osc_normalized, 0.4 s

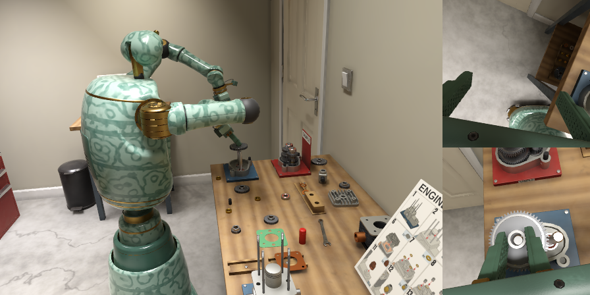R 474 -9 141, 58 -14 -80, -24 -97 0, 23. L 549 234 199, 26 -6 -96, -20 -98 0, 110. Base. Camera -164 -1302 691, 37 85 -37, 91 -42 -6

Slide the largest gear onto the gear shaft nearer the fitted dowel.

[0.000, 0.002, -0.033, 0.000, 0.000, 0.000, 1.00, 0.000, 0.000, 0.000, 0.000, 0.000, 0.000, -1.00, 0.000, 0.000, 0.000]
